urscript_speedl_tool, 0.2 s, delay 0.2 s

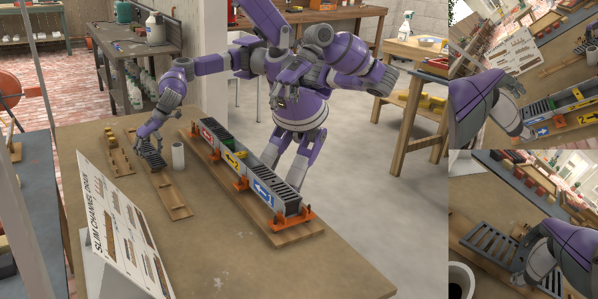R -289 672 1234, 1 100 0, -88 1 -47, 54, tips 16 11 124, 24 80 126, 6 80 125, -10 40 60. L 188 410 1068, 0 100 -1, 81 0 59, 71, tips 15 -4 125, 24 -90 125, 6 -90 126, -10 -40 66. Base. Camera 728, 0 47 88, 100 0 0

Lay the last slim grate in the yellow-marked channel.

speedl(in_tool([0.076, -0.078, -0.237, 0.05, 0.00, 0.00]), a=5) # right
rq_move(150) # right
set_thumb([0.000, 0.000, 0.000]) # right
set_index([0.000, 0.000, 0.000]) # right
set_middle([0.000, 0.000, 0.000]) # right
set_ring([0.000, 0.000, 0.000]) # right
speedl(in_tool([-0.002, 0.001, 0.001, 0.00, 0.00, 0.00]), a=5) # left
rq_move(65) # left
set_thumb([0.000, 0.000, 0.000]) # left
set_index([0.000, 0.000, 0.000]) # left
set_middle([0.000, 0.000, 0.000]) # left
set_ring([0.000, 0.000, 0.000]) # left
set_base([0.000, 0.000, 0.00])
